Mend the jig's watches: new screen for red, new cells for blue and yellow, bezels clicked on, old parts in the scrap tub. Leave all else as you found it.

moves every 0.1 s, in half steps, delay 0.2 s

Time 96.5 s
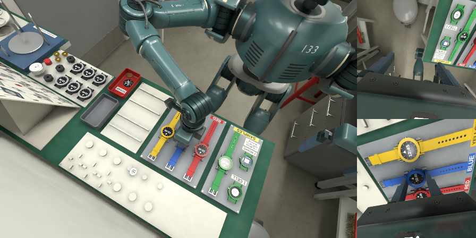C562 R518652307500600500546500589047e475584367 L606616283501600500414501550110e677585278

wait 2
R500504500
R500506502
R500508502
R498508500
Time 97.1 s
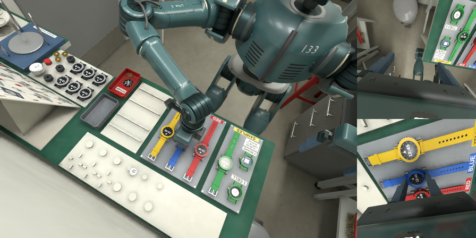C562 R518653307500600500547500589047e475585367 L606616283501600500414501550110e677585278

R498506500
R500502500500500500510
R500502500500500500505
hold
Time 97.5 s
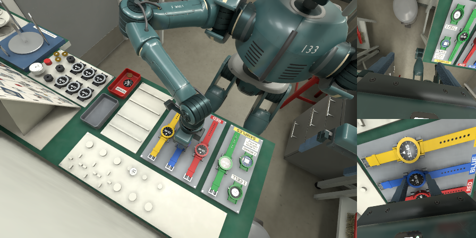C562 R518654307500600500546500589047e475585367 L606616283501600500414501550110e677585278

hold
hold
hold
R500492500
R500486500500500500486
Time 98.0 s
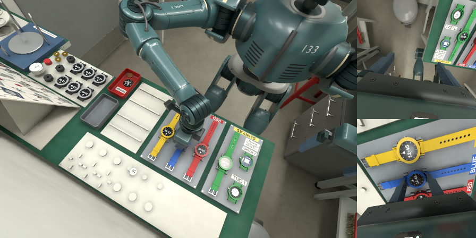C562 R518655307500600500547500589052e475585367 L606616283501600500414501550110e677585278

R500488500
hold
hold
hold
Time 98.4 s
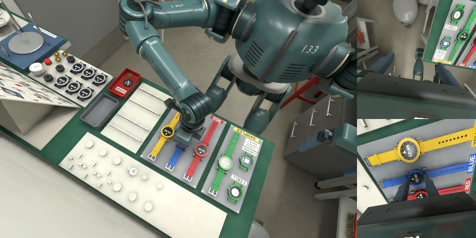C562 R518653307500600500546500589038e475585367 L606616283501600500414501550110e677585278

R500506500
R500512500
R500518500
R500520500
R500526500
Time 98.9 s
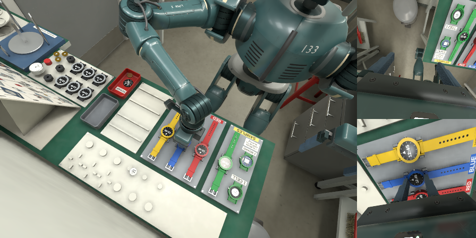C562 R518654307500600500547500589038e475585367 L606616283501600500414501550110e677585278

R500532500
R500534502
hold
R500532500
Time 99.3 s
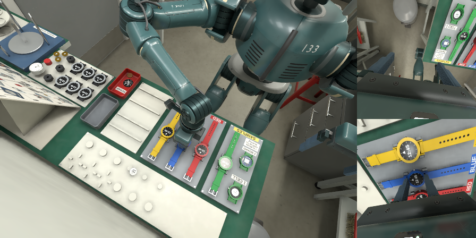C562 R518654307500600499547501588038e475585367 L606616283501600500414501550110e677584278

hold
R500530500
R500514500
R500498500
R500484500
R498470502500500500517
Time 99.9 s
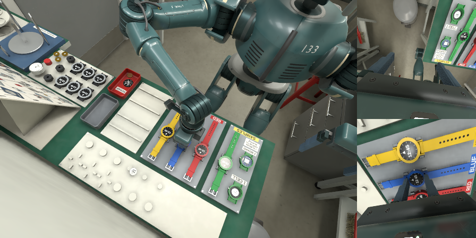C562 R518654307500600500547500589038e475586367 L606616283501600500414501550110e677585278

R487468507
R475474512
R458484522
R447494529
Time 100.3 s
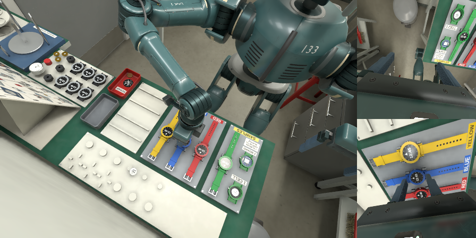C562 R516648308500600500547500589052e475583369 L606616283501600500414501550110e677585278

R449506528e482498547
R458514520e487502535
R475520512
R487522507
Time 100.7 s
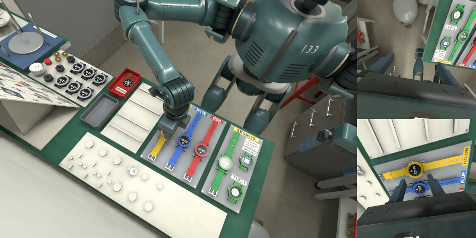C562 R505648314500600500547500588055e471583378 L606616283501600500414501550110e677584278

R496516504
R498510500
R500506500
hold
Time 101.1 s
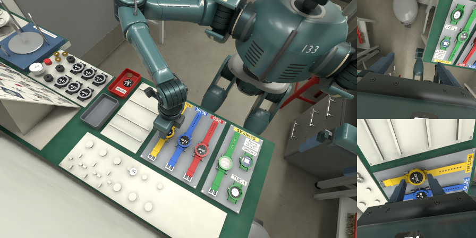C562 R503652315500600500546500589055e469585381 L606616283501600500414501550110e677584278

hold
hold
R500510500
R500518498
R500518498
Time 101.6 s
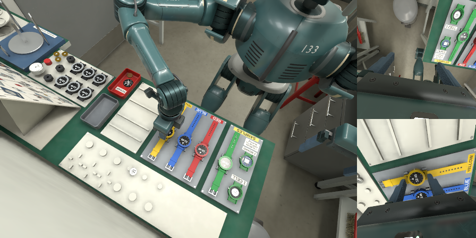C562 R503652315500600500547500589055e469585381 L606616283501600500414501550110e677584278

R500510500
R500504500
R500502500
R500502500500500500479
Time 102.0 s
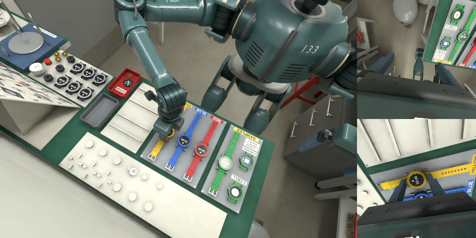C562 R503655315500600500547500589055e469587381 L606616283501600500414501550110e677584278

hold
hold
hold
R500502500
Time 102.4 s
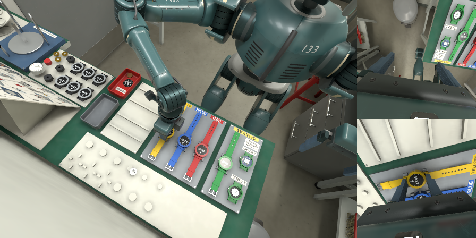C562 R503655315500600500547500589047e469587381 L606616283501600500414501550110e677584278

R500504500498500502500
R500508500494500503500
R500508500490500505500
R498508500487500507500
R500508500487500507500
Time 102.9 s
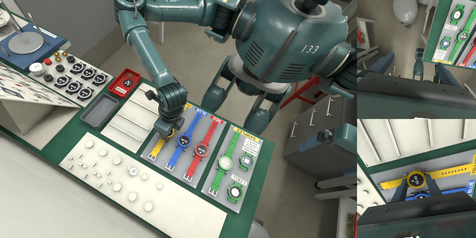C562 R503655315499600499547501588047e469587381 L606616283501600500414501550110e677584278

hold
hold
hold
R500504500508500497500
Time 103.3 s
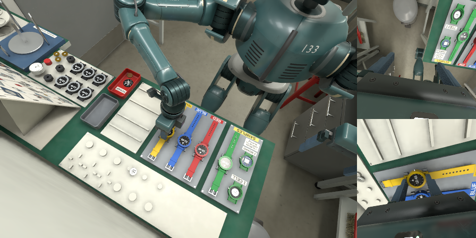C562 R503655315496600492546509588047e469587383 L606616283501600500414501550110e677584278

R500494500515500491500
R500480500511500493500
R498470502504498498500
R487470509502488500500
